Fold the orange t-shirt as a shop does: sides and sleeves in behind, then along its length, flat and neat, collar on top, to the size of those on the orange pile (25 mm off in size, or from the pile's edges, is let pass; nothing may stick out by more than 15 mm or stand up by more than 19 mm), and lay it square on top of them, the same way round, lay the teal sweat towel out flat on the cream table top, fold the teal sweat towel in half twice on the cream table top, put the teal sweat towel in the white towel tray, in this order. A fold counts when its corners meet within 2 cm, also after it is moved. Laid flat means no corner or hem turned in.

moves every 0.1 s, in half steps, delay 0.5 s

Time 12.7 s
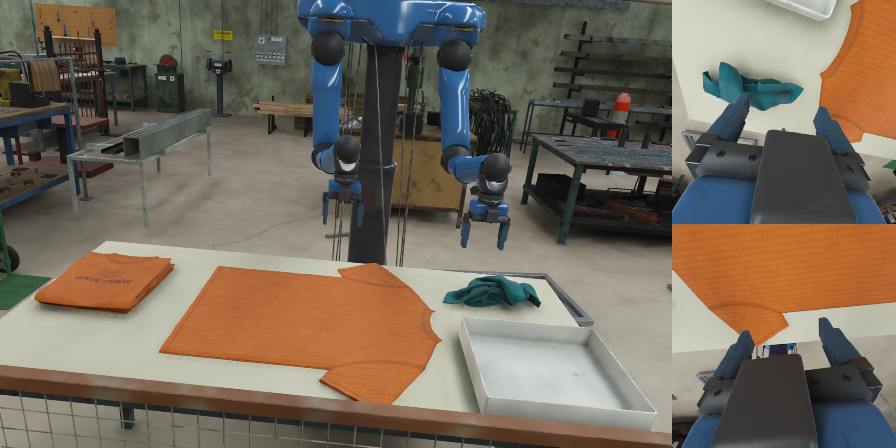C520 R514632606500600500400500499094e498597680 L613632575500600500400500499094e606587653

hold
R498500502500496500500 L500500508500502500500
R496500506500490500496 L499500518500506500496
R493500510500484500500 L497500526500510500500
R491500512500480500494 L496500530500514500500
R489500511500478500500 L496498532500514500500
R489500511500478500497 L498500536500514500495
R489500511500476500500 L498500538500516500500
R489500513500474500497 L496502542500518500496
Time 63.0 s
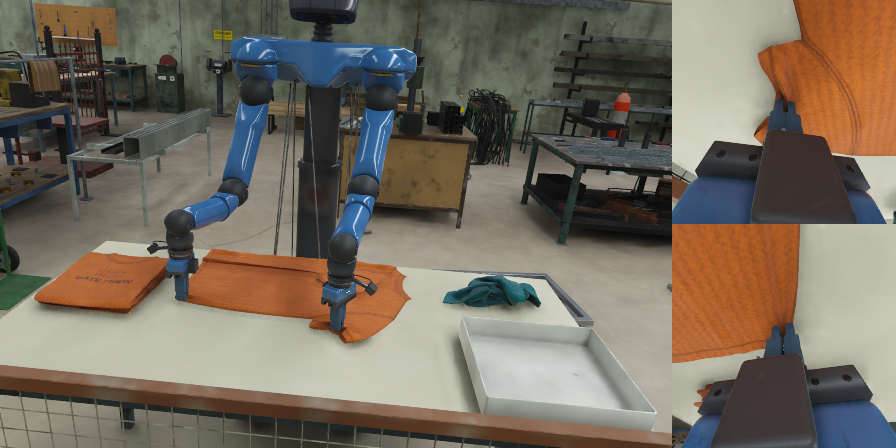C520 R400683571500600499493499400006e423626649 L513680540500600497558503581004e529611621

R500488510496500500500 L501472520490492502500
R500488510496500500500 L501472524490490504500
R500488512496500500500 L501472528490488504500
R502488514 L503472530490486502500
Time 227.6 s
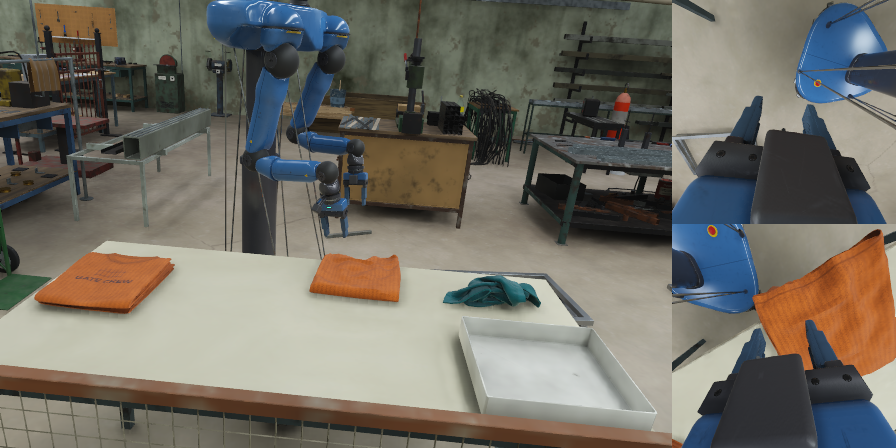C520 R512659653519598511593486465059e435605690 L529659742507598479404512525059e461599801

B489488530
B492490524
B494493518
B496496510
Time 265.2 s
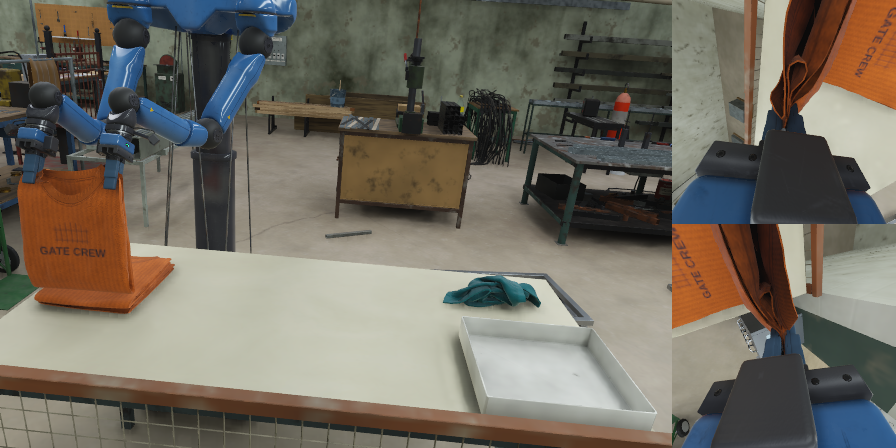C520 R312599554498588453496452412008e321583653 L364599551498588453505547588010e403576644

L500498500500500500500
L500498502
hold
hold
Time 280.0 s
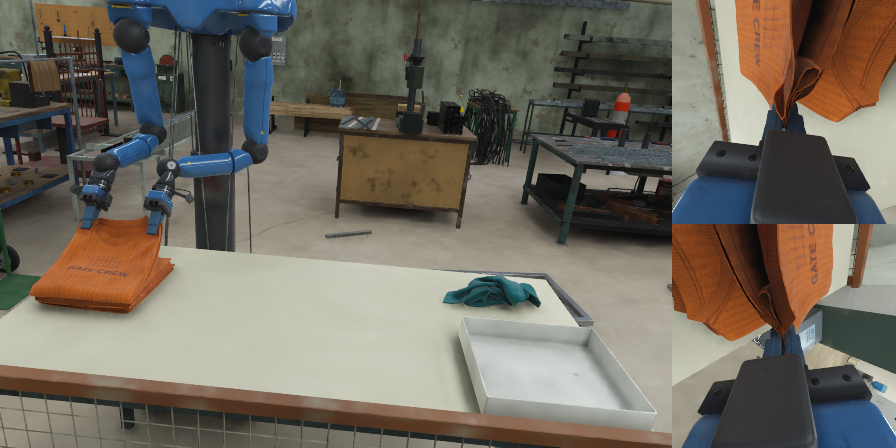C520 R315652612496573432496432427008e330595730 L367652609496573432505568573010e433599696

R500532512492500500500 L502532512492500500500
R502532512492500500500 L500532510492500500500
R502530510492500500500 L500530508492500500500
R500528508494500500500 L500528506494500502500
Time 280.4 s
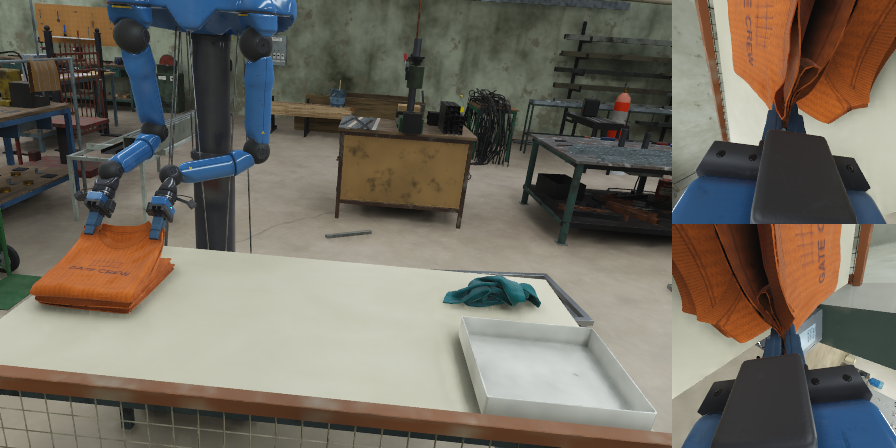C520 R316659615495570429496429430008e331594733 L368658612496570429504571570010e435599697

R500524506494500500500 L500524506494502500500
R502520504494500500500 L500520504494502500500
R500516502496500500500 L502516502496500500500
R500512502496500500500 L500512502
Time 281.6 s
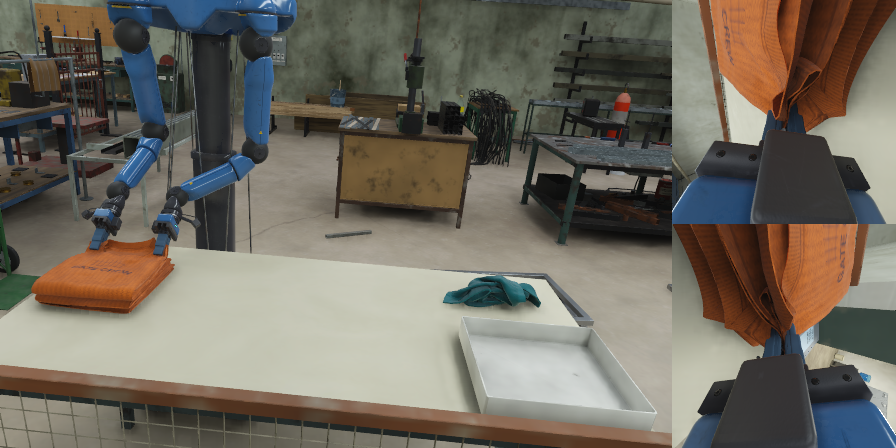C520 R316672619495561421496421439008e331594732 L368672616495562421505579561010e433599696

hold
hold
R500500500
hold
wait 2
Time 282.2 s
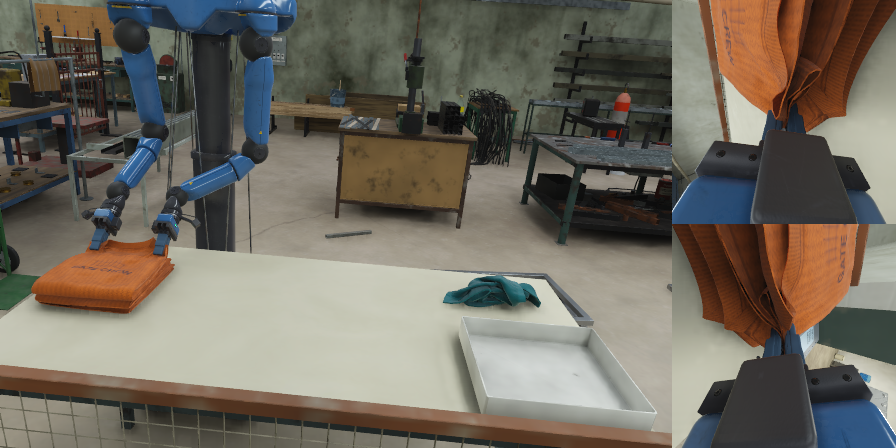C520 R316672619495561421496421439008e331594732 L368672616495562421505579561010e433599696

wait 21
R500498500500500500509 L500496500500500500510
R500494498500500500518 L500494498500500500517
R500492498 L500494498
R500492500500500500519 L500492500500500500518
R500494504 L502494504
R498498506502500500500 L502498506502500500500
R498500506
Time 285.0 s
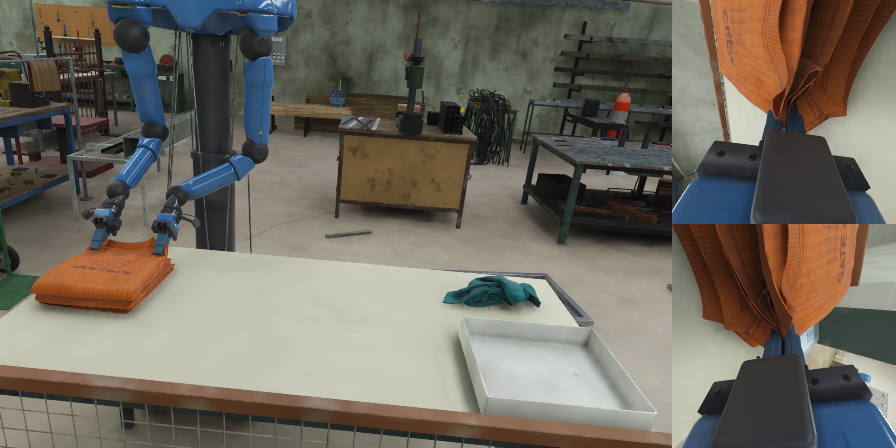C520 R316672619495562421496421439008e331594732 L368672616495562422504579562010e434599696

L500500502
hold
hold
hold
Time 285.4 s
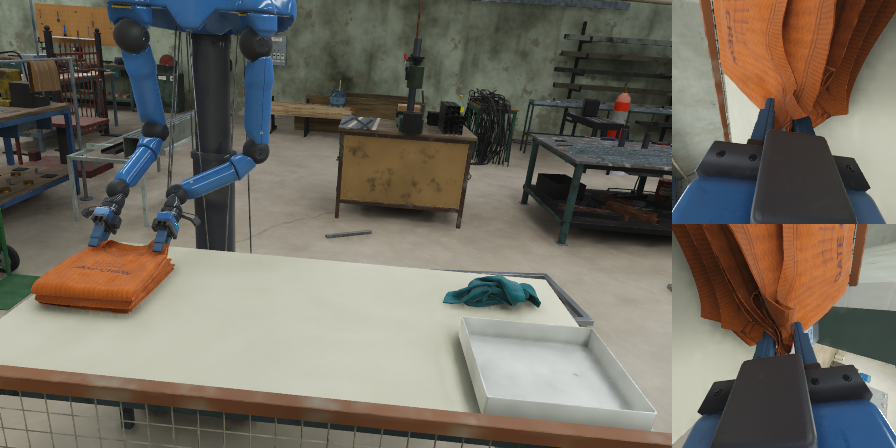C520 R316671619495562422496422438027e331594733 L369671616495562422504578562028e435599697

hold
R498500510504500500500 L506500512504500500500
R497500520508500500500 L511500522508500500500
R493500526510500498500 L511500526510500500500
R493500528512500498500 L511500528512500500500
R491500528514500500500 L513500528516500500500
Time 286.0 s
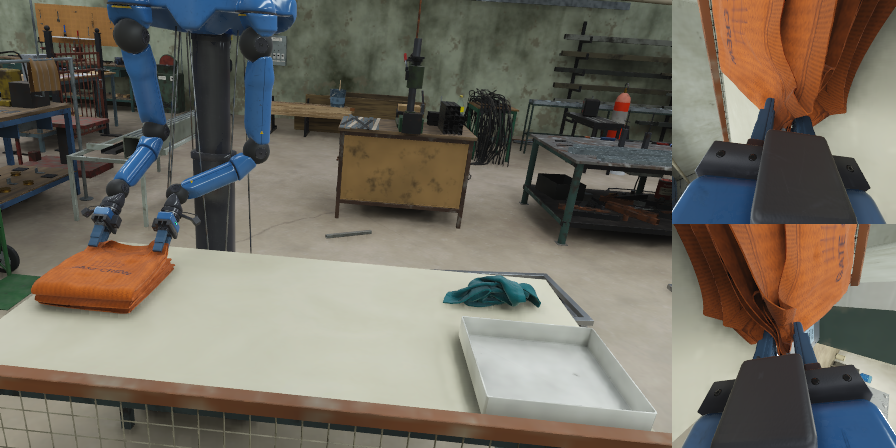C520 R316671620495562422496422438027e332594733 L369671616495563422504578562028e435599697

R491500528516500500500 L515500528516500500500
R491498526516500500500 L517498523516500498500
R489496522516500500500 L523494519518500497500
R487488520518500499500 L526484515520498499500
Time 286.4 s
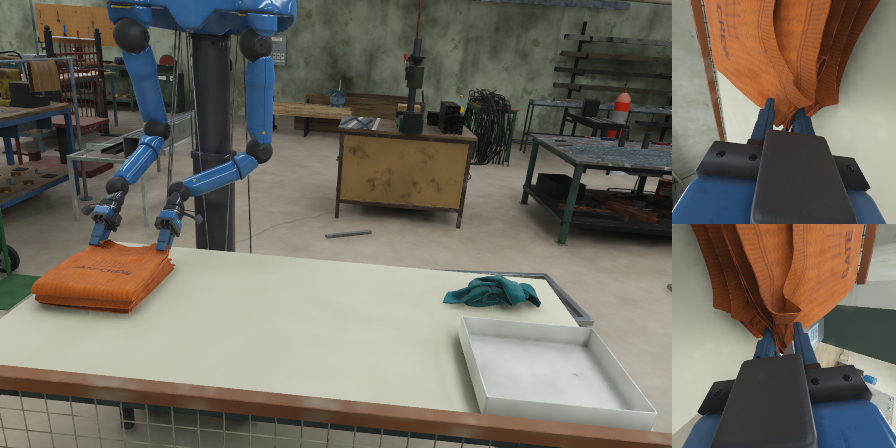C520 R315671624496567426495426433027e334593736 L370671621495567426505574567028e439599699

R489480518518500499500 L530478513520500499500
R488476514520500499500 L532474509520500497500
R488474508520500499500 L534472507520500497500
R486472504520502499500 L532470505518500499500
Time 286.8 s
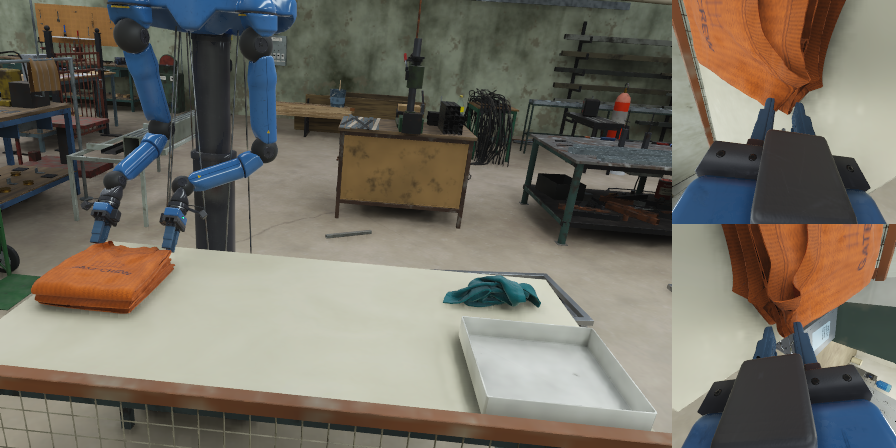C520 R313671630496575434495434425027e337592738 L374671627496576435505565576028e443598701

R486470504518502499500 L534470503518500499500
R486468502518500497500 L534470499516500498500
R488468502518500497500 L532468499516500498500
R488468500516500500500 L532468499516498500500
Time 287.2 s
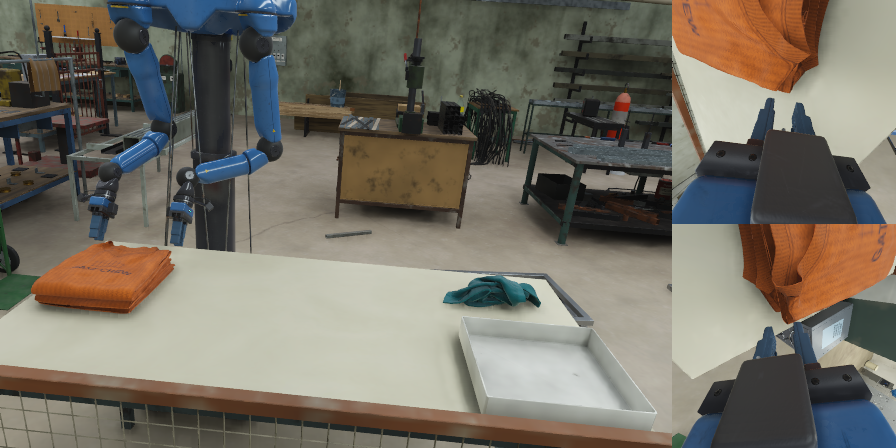C520 R310666634497584446495446416027e338592737 L381666629497585448506552585028e447597706

R488468498516500500500 L530470495514498500500
R490468498514500500500 L528472495512500498500
R490470498512500500500 L526472493512500498500
R490472498512500500500 L524474493510500500500
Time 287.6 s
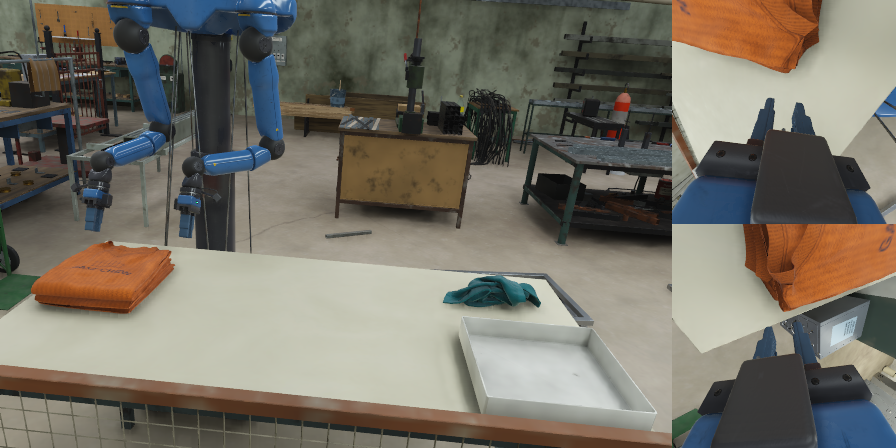C520 R308661635497590457494457410027e337593734 L387660630497591458506542590028e447597709

R492476498510500500500 L520478493508500500500
R496486498 L510488496
R500496500502500500500
L500500502
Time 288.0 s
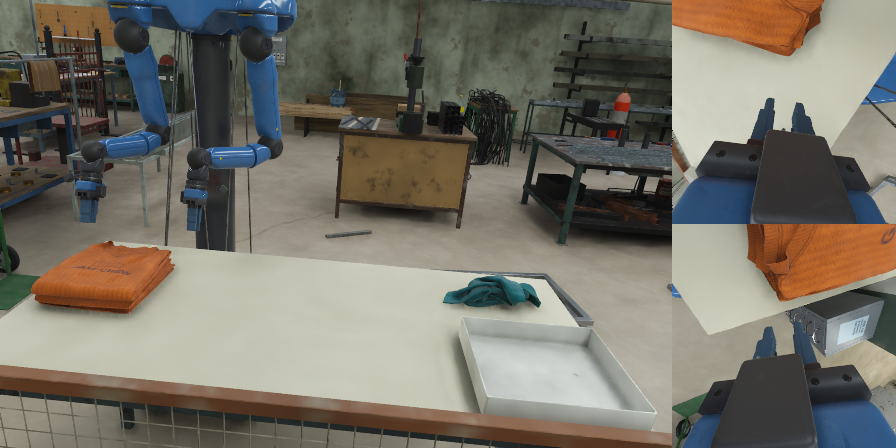C520 R305653635498595469494469405027e335595727 L395652629498595469506531595028e444597710

hold
L500500500500500500503
R504502500 L494500490
R508502498498500500497 L487500480502500498506
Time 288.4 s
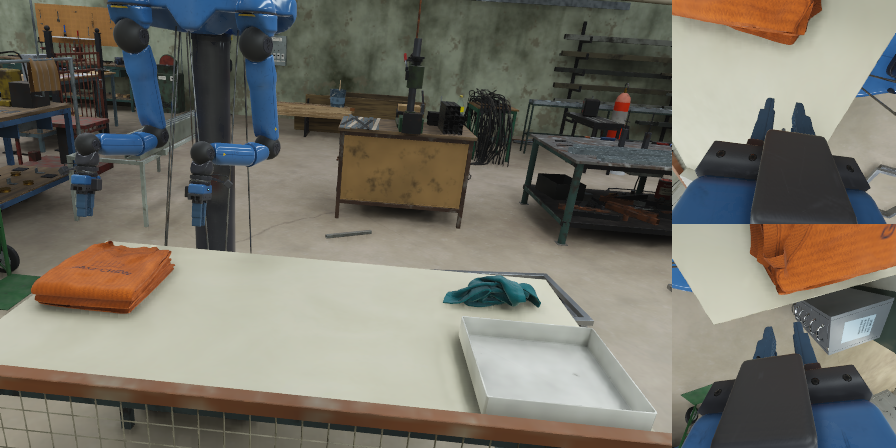C520 R304649634498597474493474404027e334596724 L398649628498597474506526596028e443597710

R512504496496498500500 L483500477
R514504496 L479500473502500500503
R514506496496500498497 L479502469
R516506496496500500494 L479502467502500500504
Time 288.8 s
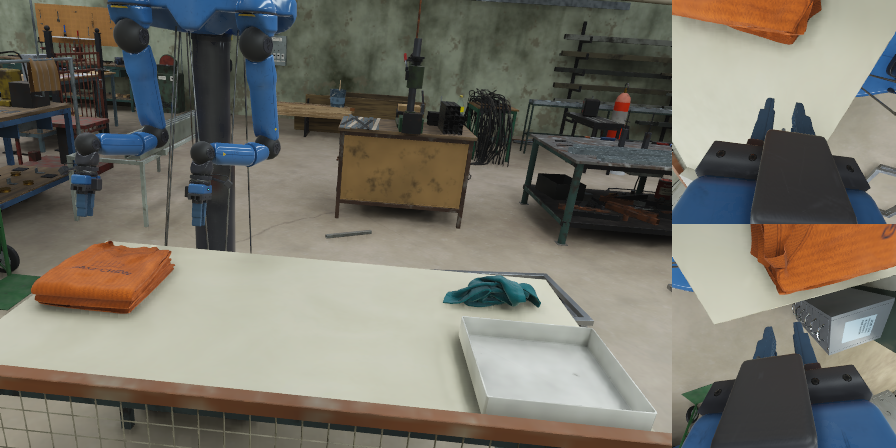C520 R304649635498597474493474404027e334596724 L398649628498597474506526596028e442597709

R518506495496500500500 L477502465502500500500
R518506495494500500497 L475502463502500500505
R518506495494500500500 L473504461504500500500
R518508495494500500496 L473504459504500500505
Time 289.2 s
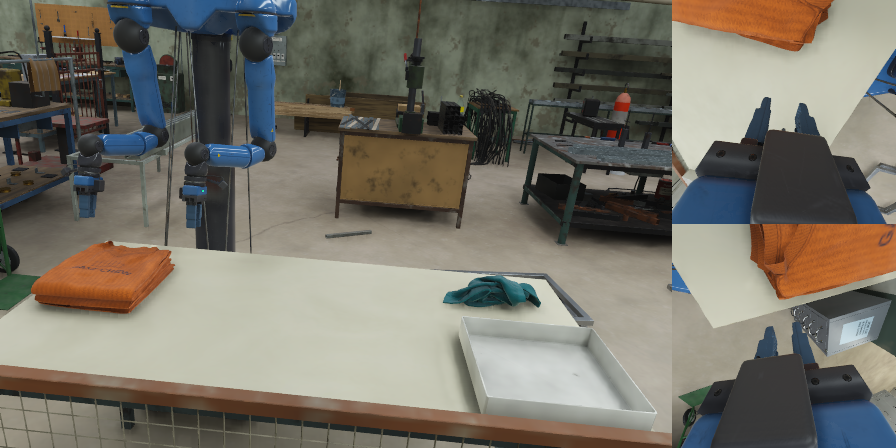C520 R306649634498596473494473404024e334596725 L395649623499597475507525597037e439598704

R520510493494500500500 L473504457
R520510493494500500500 L473506455502500500500
R520510493494500500500 L470508451504500500500
R520510493494500500497 L468508447506500500504
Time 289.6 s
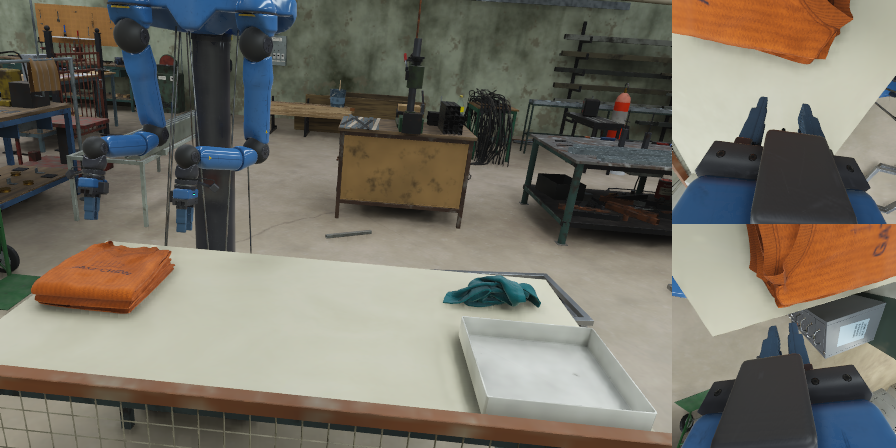C520 R310651633498595469494469405015e333595728 L389649615499597477507523597046e433599696

R520510493 L466510445506500500500
R522512493496500500500 L466514443506500500500
R522512491 L470518445506500500500
R522512493498500500500 L474518451504500500504
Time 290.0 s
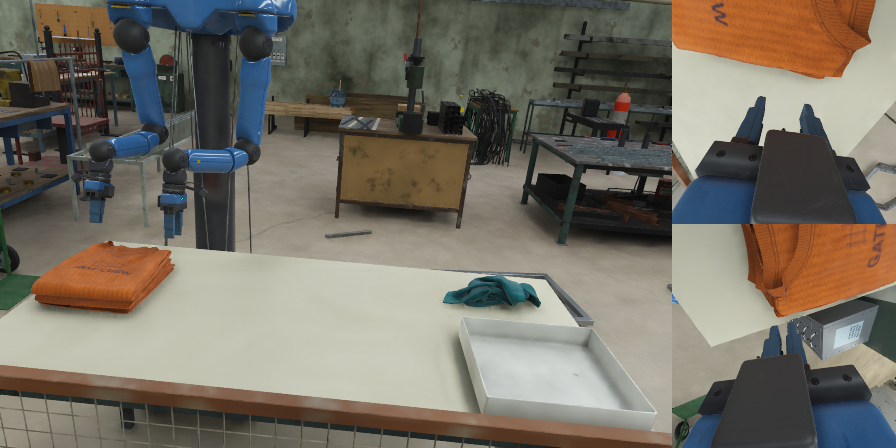C520 R314653631498594465494465407011e331595730 L383651606499598480507520598051e427598685

R520512491496500498500 L479520459504500502500
R518512493496500498493 L483520467504500502500
R516512496 L487522476504500500500
R512514498498500500500 L492524484504500500500
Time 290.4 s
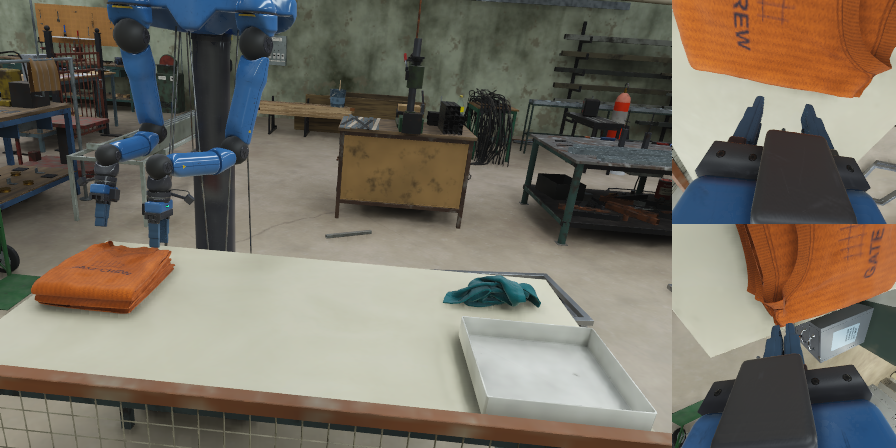C520 R319656630497592461494461408007e329595731 L375654592500599485507515599055e416592667

R508512498 L498528490
R506512498498500500500 L500532494
R504512500 L500534496502500500500
R502512502 L500534496
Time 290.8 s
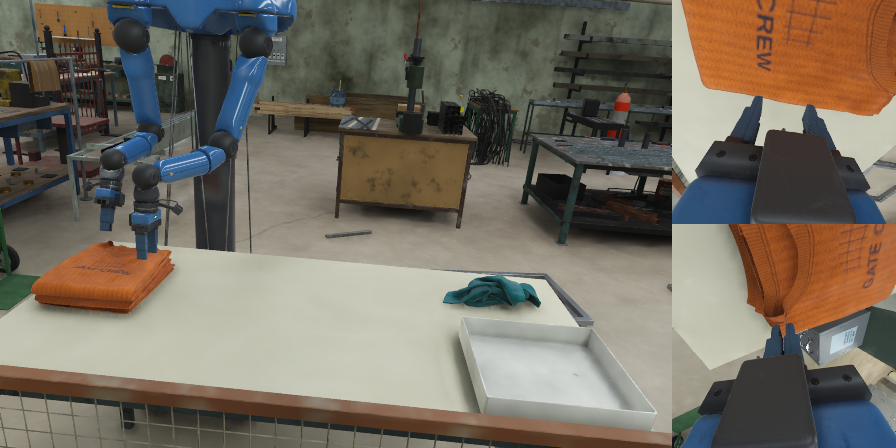C520 R323659628498591459494459409005e327595731 L371659583499599489507511599059e411587657

R500512502 L502534498
R500512502 L500530500
L500516500
L500504500500500500500
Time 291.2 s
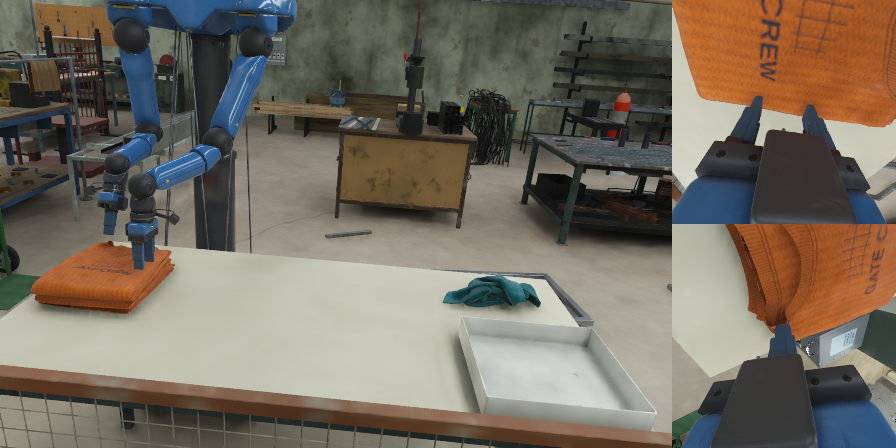C520 R325662627498591458494458409000e326595731 L370666581499600490507510599059e408584652

hold
hold
R500506500
R500512500
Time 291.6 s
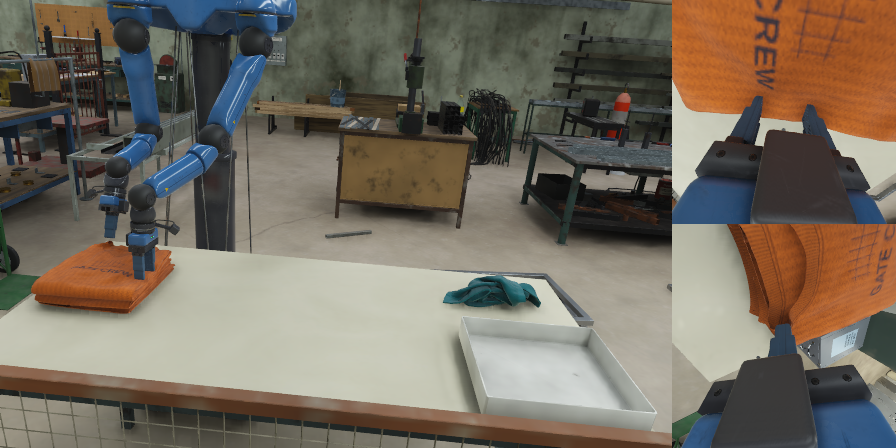C520 R325664628498591458494458409000e326595731 L370673581499600491507509599059e407581649

R500514502
R500514502
R500514504
R500514504
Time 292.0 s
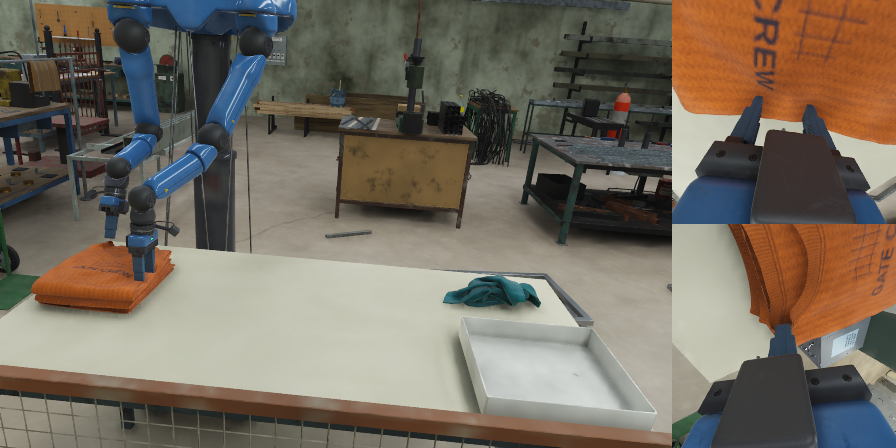C520 R325664628498591458494458409000e326595731 L370673581499600491507509599059e407581649

R500514506
R500514508
R502514512
R502512516
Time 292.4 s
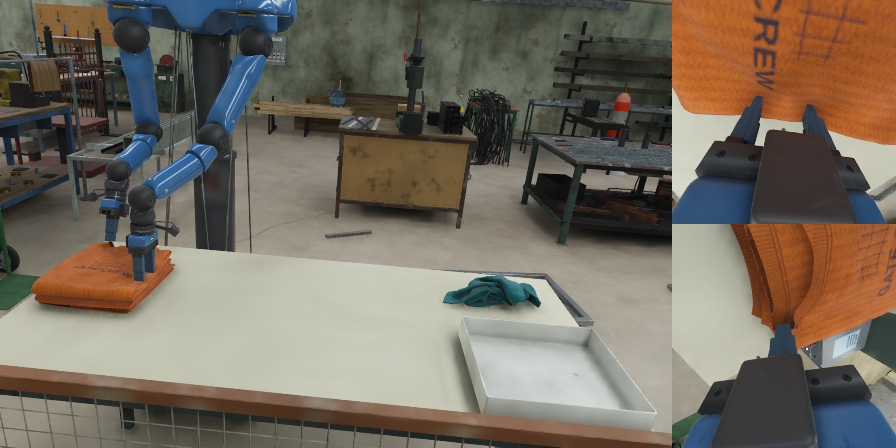C520 R325668628498591458494458409000e326595730 L370673581499600491507509599059e407581649

R501508520
R501506522
R503504520
R503502518
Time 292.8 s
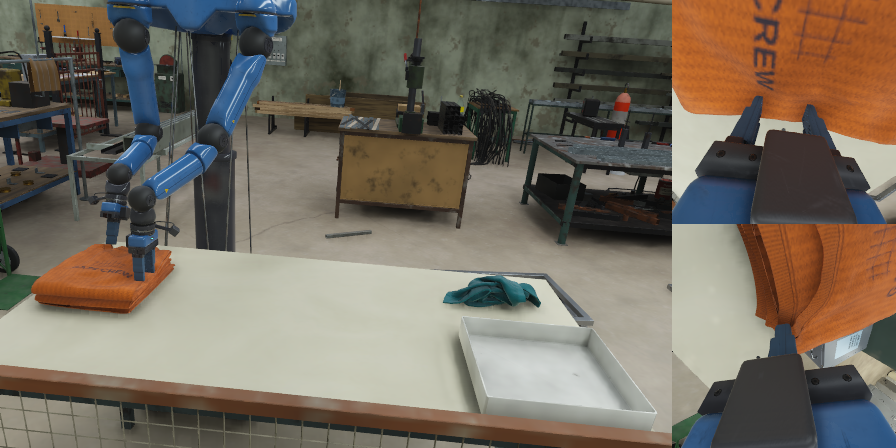C520 R325671630498591458494458409000e326595731 L370673581499600491507509599059e407581649

R500498516
R498494514
R496492512
R496490510
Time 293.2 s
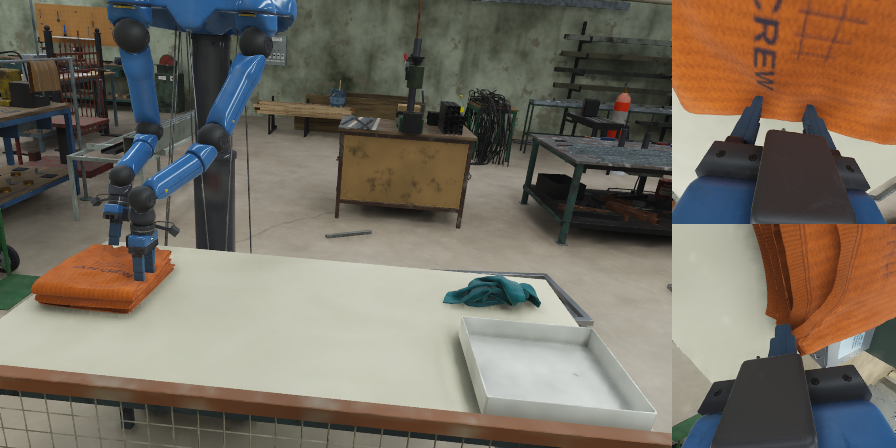C520 R325673633498591458494458409000e325594734 L370673581500600491507509599059e407581649

R498488506
R498488506
hold
hold
